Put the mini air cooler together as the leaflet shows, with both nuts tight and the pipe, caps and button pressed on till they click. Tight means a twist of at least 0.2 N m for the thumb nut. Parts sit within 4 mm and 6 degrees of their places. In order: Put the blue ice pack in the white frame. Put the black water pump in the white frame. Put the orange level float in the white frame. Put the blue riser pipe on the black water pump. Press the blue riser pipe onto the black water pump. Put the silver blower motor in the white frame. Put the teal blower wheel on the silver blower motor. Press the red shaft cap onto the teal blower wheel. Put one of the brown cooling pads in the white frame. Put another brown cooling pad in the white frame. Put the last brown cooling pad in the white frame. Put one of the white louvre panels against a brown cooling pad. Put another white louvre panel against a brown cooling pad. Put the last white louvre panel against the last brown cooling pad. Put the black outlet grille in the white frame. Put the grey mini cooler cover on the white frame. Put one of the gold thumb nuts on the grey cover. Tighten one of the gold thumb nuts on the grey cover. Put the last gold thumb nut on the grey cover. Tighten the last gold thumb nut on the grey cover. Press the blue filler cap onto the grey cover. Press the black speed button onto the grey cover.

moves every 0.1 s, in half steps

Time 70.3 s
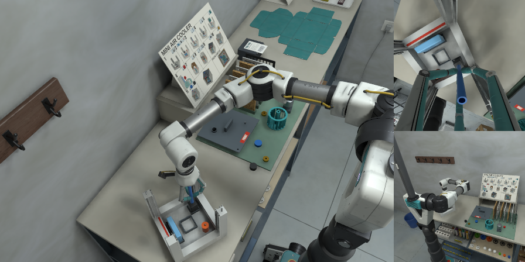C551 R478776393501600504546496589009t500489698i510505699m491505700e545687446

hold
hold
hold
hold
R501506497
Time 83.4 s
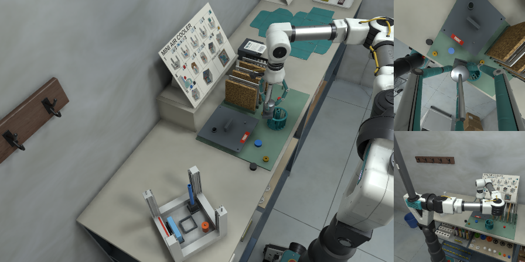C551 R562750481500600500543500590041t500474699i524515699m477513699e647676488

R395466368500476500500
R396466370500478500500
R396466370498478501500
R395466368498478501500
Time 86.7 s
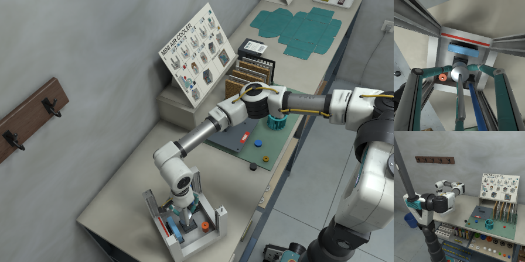C551 R473782376500600500479500598041t500474699i525514699m477513699e539695434

R506504499
R504502498
R503502496
R501504497
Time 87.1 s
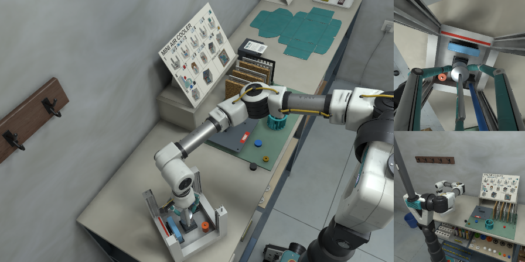C551 R474783376499600501478499598041t500474699i525514699m477513699e540695435

R501506497
R501510497
R501510497
R501512497
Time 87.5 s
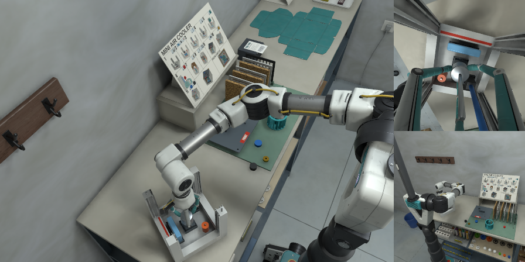C551 R474786376500600501478499598041t500474699i525514699m477513699e540696434

hold
Rt500514497i479488493
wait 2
Rt500507498i489494497m510495497
Rt500500499i500500501m501500500
Rt500499500i501500500m499501500
Rt500499500i501501500m499501500
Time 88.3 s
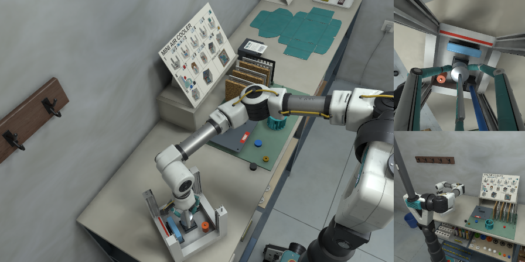C551 R474787376499600501478499598045t500472699i526515700m476514699e540697434

Rt500498500i501501499m499501500
Rt500498500i502501500m498501500
Rt500495500i504502500m495503500
hold
hold
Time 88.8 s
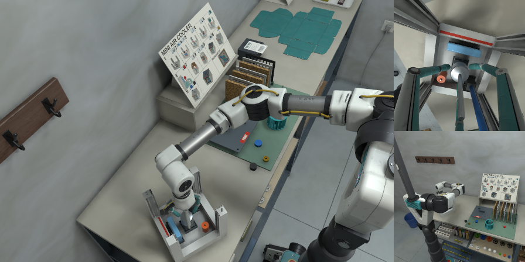C551 R474787376499600501478499598056t500466699i530518700m471517699e540697434

R504474498t500498501
R504446498
R503406501
R506380503
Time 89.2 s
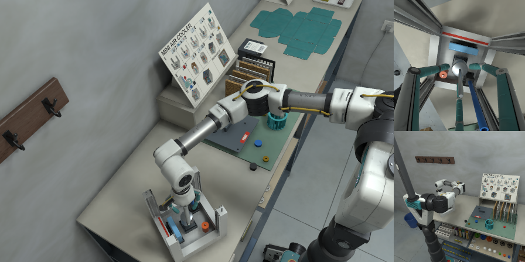C551 R474779376499600501478499598057t500465700i530518700m470518699e540693436

R517358518
R533354534
R556372565
R579400589
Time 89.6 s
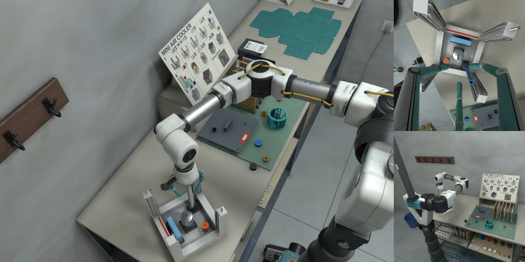C551 R480754384499600501478499598057t500465700i530518700m470518699e543680445

R595440610499502498500
R603472621
R605498625501504497500
R607512624
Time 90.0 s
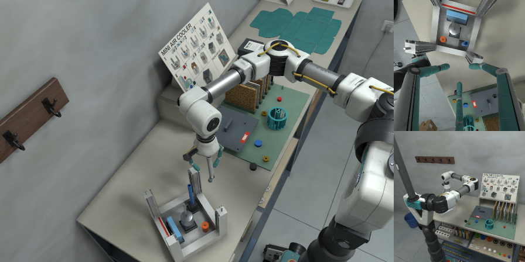C551 R498749405498600500480499598057t500465700i530518700m470518699e559677465

R606518622501502497500
R606520622501502497500
R607518624
R607518624501502497500
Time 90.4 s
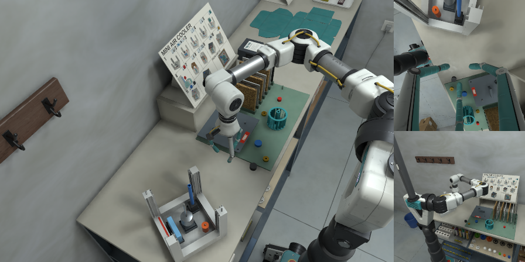C551 R516752427499600500481499598057t500465700i530518700m470518699e583679481

R607518624e660498558
R607518624501502497500
R606518622
R606520622501504497500
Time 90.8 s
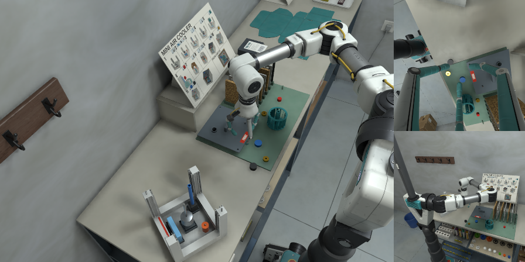C551 R535756449499600500481500598057t500465700i530518700m470518699e610678489

R607520624
R605518625
R605518625500502500500
R605516625
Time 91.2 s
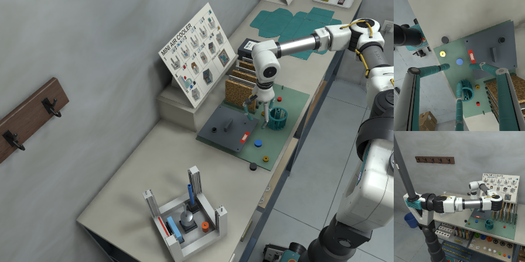C551 R551759468500600500483500599057t500465700i530518700m470518699e636678490

R604516623
R601516618502502499500
R589518604
R576524588502502499500
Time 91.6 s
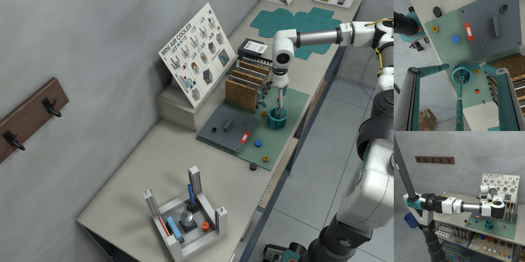C551 R570763491500600500484500599057t500465700i530518700m470518699e656676485

R560542567
R547560552
R528564530
R515556515
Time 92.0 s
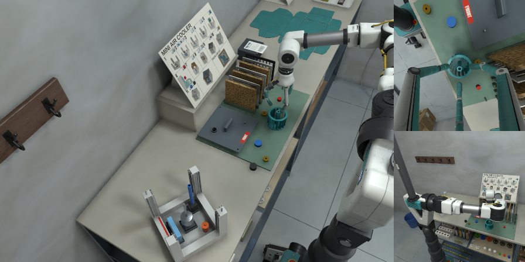C551 R577773500500600500484500599057t500465700i530518700m470518699e662676483

R504536503
R501518497
R501504497
hold
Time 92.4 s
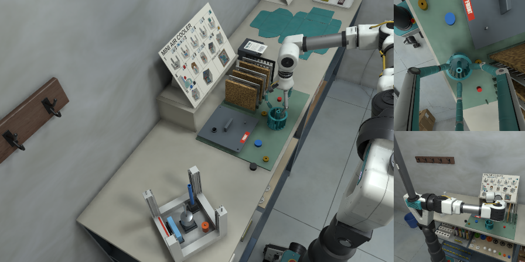C551 R578777500500600500484500599057t500465700i530518700m470518699e661677483

hold
hold
R503500496t500504500i497498500m502498500
R503506496t500506500i496497500m504497500
R503510496t500506500i495497500
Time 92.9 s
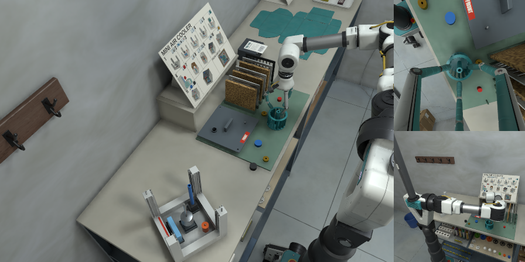C551 R578777500500600500484500599051t500468700i528516700m472516699e661677483

R503512496t500506500i495497500m504498500
R501514497t500506500i495497500m504498500
R501516497t500506500i495497500m504498500
R500516496t500506500i495497500m504498500
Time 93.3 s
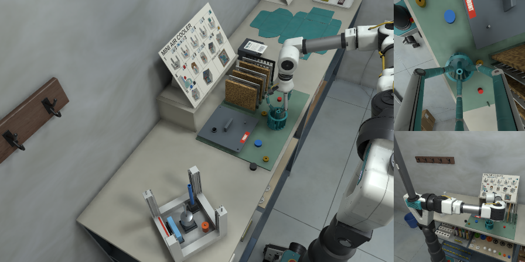C551 R578781500500600500485500599035t500478700i521512700m478513699e661678483

R500514496t500506500i495497500m504498500
R500512496t500506500i495497500m504498500
R501510497t500506500i495497500m504498500
Rt500506500i495497500m504498500
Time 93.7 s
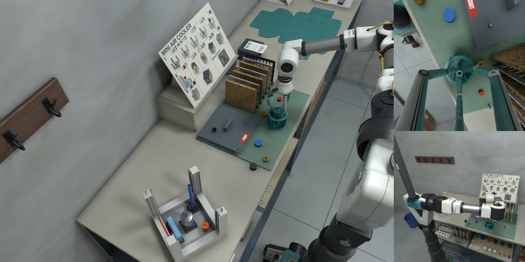C551 R578783500500600500484500599021t500486700i514508700m483510699e660678484

Rt500506500i495497500m504498500
R500500496t500501500i495497500m504497500
Ri500500499m504497500
Rm504497500
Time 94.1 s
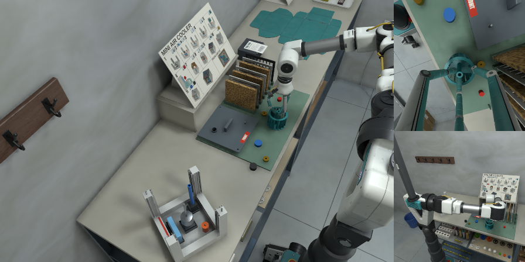C551 R578784500500600500484500599015t500487700i512506700m487507700e660678484

R501498497t500507498i494497498m503499499
Rt500512496i488493496m507496497
Rt500510497i490494497m506497497
Rt500509497i490494497m509494496
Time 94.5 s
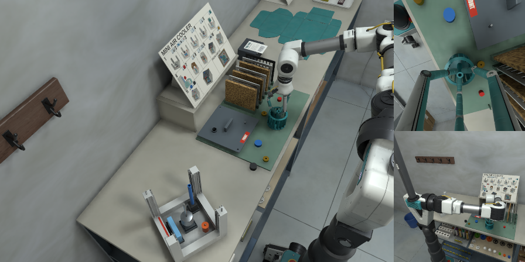C551 R578784500500600500484500599012t500490699i511506699m487508699e660678484

R501494497
R501474497
R500450496
R497432490
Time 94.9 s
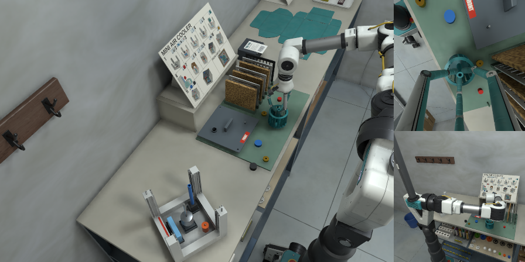C551 R578779500500600500484500599012t500490699i510506700m487508699e661678483

R490428482
R476436470i489493495
R462450452t500510497i488492495m511493496
R443456429t500511496i487491494m512492495
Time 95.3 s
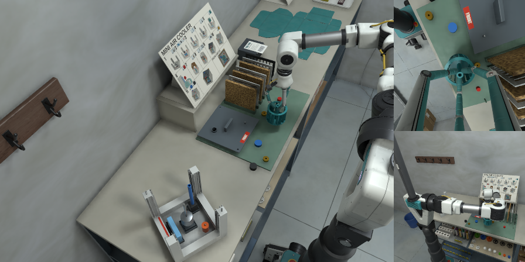C551 R575770496500600500485500599012t500490699i510506699m487508699e661677483

R426454408i486491494m513492495e441502521
R411450392e423498526
R403446382e407498526
R400446377t500507498i491493497m509494497
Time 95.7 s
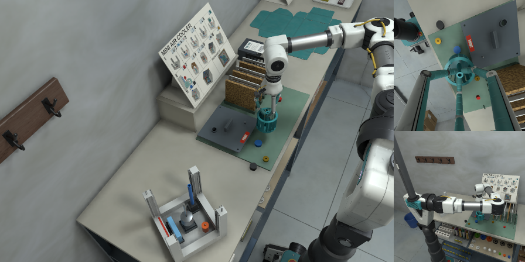C551 R560762479500600501484499599011t500490699i510506699m487508699e648677488

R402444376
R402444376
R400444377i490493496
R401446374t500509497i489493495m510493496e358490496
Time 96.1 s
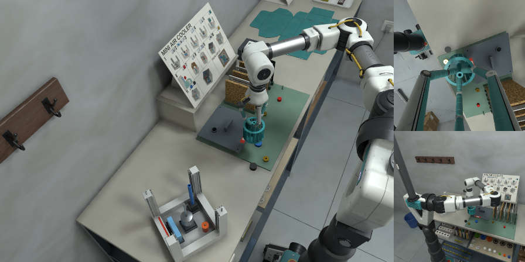C551 R541752456500600501484499599012t500490700i510505700m487508699e625677490

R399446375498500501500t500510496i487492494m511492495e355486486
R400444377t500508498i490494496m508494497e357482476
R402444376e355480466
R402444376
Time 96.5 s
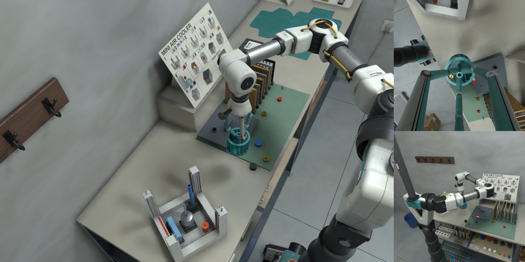C551 R523743435500600500485500599012t500489700i510505699m486507699e598674487

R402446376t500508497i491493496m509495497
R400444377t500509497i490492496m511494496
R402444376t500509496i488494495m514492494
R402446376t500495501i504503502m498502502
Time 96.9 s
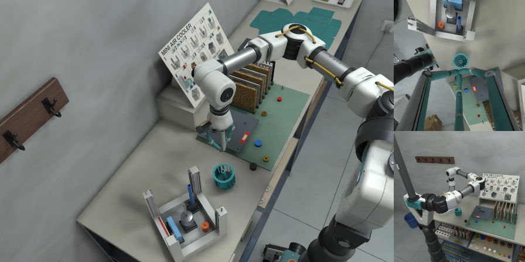C551 R506734415501600500485500599000t500494698i505502697m494503696e573670476

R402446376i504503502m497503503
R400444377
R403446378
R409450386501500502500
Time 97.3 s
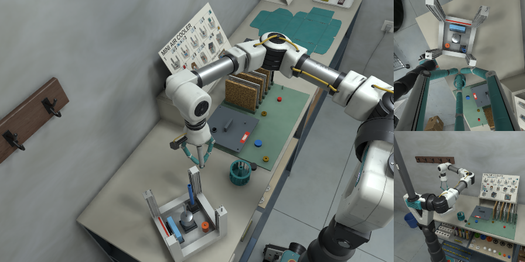C551 R491726396501600500485500599008t500490699i509505699m491506699e553665458

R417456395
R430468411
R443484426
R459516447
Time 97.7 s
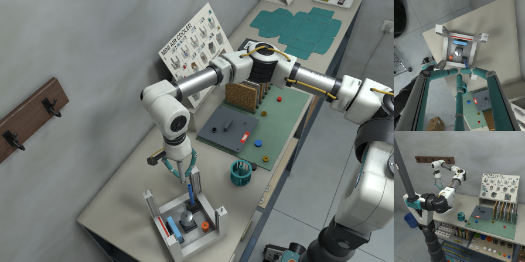C551 R477720380501600500485500599008t500490699i509505699m491506699e541660440

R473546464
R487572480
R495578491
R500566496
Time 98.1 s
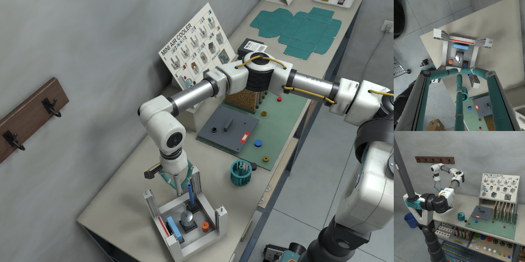C551 R473730376501600500485500599008t500490699i509505699m491506699e538666436

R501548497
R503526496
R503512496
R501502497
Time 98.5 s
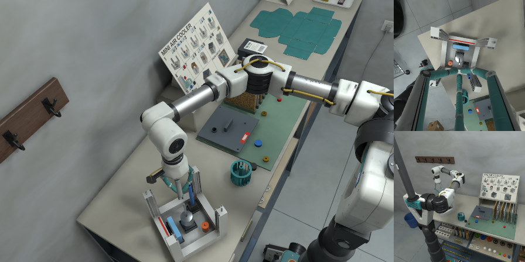C551 R474736376500600500485500599008t500490699i509505699m491506699e538669437

R501500497
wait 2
R516506509t500494500i506504500m494503500
R532514526t500488500i510506500m490506500
R558528550t500484500i514508500m486508500
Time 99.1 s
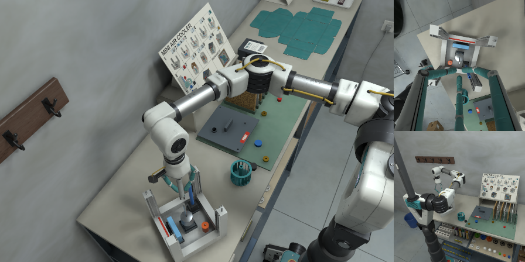C551 R475738378500600500485500599021t500483699i515508699m486509699e540670440

R574538569
R591546582
R600550591
R607552594
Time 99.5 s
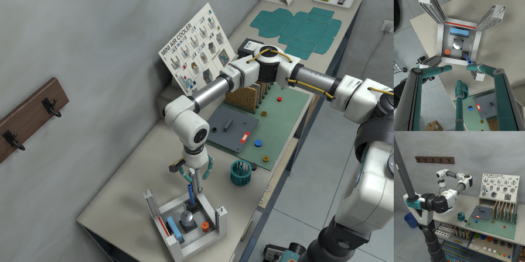C551 R489745391499600500485500599043t500472699i524514699m476514699e551674456

R607556594
R607554594e605520591
R606554592
R603552592
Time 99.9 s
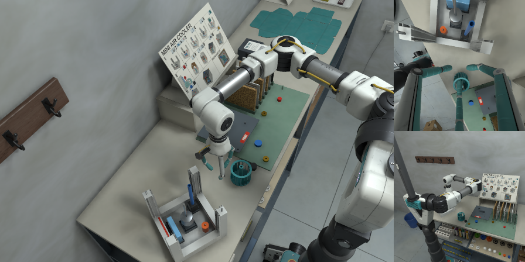C551 R508755408499600500485500599043t500472699i524514699m476514699e569678473

R600552586
R588552577
R575554566
R557564549
